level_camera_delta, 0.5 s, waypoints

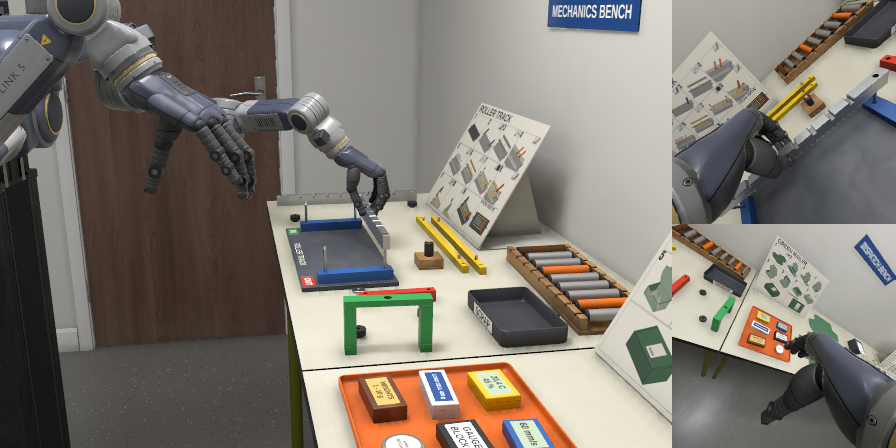R -168 203 881, 0 100 0, 99 0 -12, 96, tips 15 -12 123, 21 106 124, 4 106 125, -13 107 122, -28 104 102. L 62 411 1533, 4 100 -3, -100 4 1, 9, tips 16 -35 124, 21 -60 126, 4 -58 125, -12 -56 121, -27 -56 109. Base. Camera 511, 0 28 96, 100 2 0

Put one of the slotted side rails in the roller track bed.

R500500500500500500500 L500506500501501501491t500482493i500511496m499504498r500503499l500500500 B500500500
